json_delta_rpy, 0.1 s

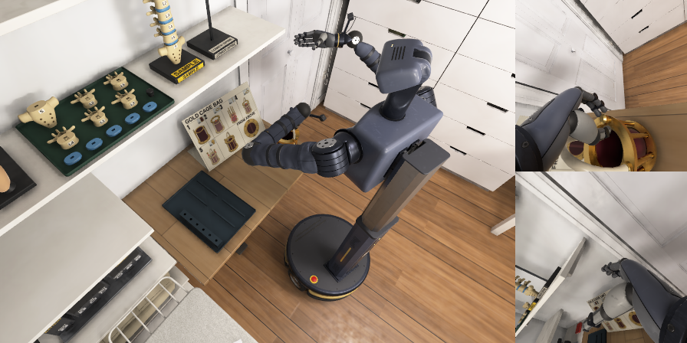R 600 -122 1340, 1 100 -4, 100 -1 -9, 96, tips 15 -12 123, 21 106 124, 4 106 125, -13 107 122, -28 104 102. L 479 -20 984, 12 12 -99, -70 72 1, 25, tips 15 -27 125, 24 -67 125, 6 -67 125, -10 -40 66, -22 -39 59. Base. Camera -257 742 2058, 47 -33 -82, -57 -82 0

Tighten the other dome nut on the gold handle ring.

{"left": {"position": {"x": 0.2, "y": -0.5, "z": 0.5}, "rotation": {"roll": 0.2, "pitch": 0.1, "yaw": 8.9}}}
